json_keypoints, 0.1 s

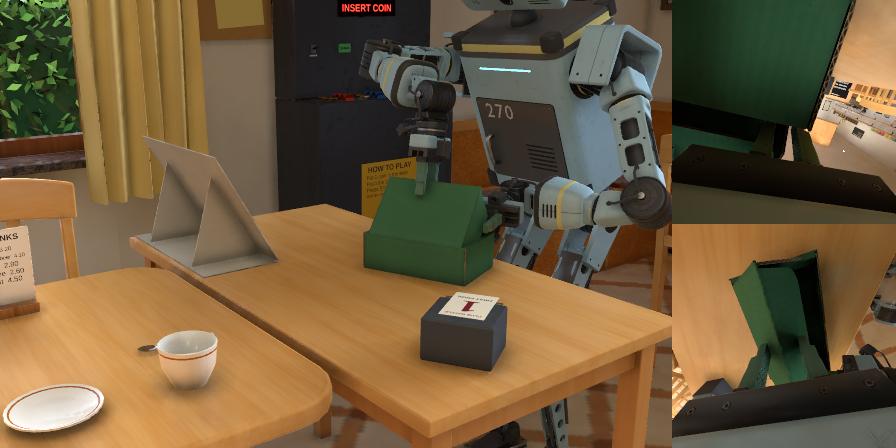R 492 96 175, 18 8 -98, -92 -35 -19, 39. L 437 215 108, 92 37 -12, -38 93 -3, 22. Base. Camera 1595 1346 541, -55 -80 -26, -82 57 -1
{"right": {"points": [471.1, 86.7, 293.0, 519.6, 106.4, 181.1, 465.1, 85.6, 169.6]}, "left": {"points": [326.2, 170.1, 121.8, 428.8, 234.0, 107.2, 444.7, 195.0, 108.3]}, "base": [0.0, 0.0, 0.000]}

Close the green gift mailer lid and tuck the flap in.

{"right": {"points": [472.7, 87.4, 290.9, 521.0, 106.8, 178.9, 467.2, 86.3, 167.5]}, "left": {"points": [324.7, 169.0, 122.6, 427.4, 232.7, 107.2, 443.2, 193.6, 108.4]}, "base": [0.2, 0.1, 0.000]}
